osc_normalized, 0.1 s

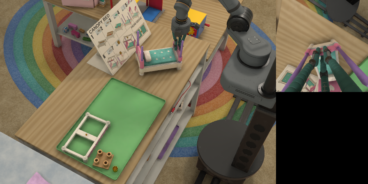R 469 -67 109, -1 0 -100, -94 33 1, 14. Base. Camera -37 1278 1496, 31 -54 -78, -87 -49 -1

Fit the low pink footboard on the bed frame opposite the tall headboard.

[0.001, 0.000, -0.023, 0.000, 0.000, 0.000, 1.00, 0.000, 0.000, 0.000]
